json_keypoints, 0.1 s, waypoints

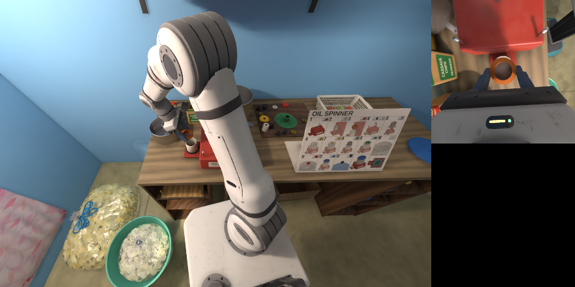R 484 152 143, -9 -38 -92, -97 23 0, 56. Base. Camera -4 132 689, 59 -15 -80, -24 -97 0
{"arm": {"points": [494.8, 197.9, 253.9, 521.0, 143.4, 143.4, 447.0, 161.3, 143.3]}, "base": [0.0, 0.0, 0.000]}

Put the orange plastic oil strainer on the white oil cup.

{"arm": {"points": [482.8, 194.9, 222.3, 517.2, 134.2, 117.9, 445.4, 151.5, 110.6]}}
